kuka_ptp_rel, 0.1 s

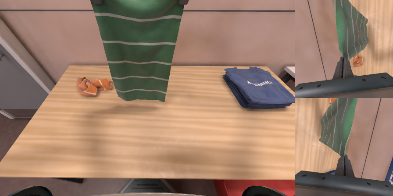R joints 125 30 -80 107 93 -100 -13, 589 -110 1353, 57 0 -82, 82 0 57, 3. L joints 127 35 -82 108 94 -98 -17, 591 151 1355, 58 0 -82, -82 0 -58, 4. Torso joints 714. Base. Head 0 50. Camera 132 0 1434, 64 0 -77, 0 -100 0

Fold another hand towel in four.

R: GRIP(1.5)
L: GRIP(0.0)
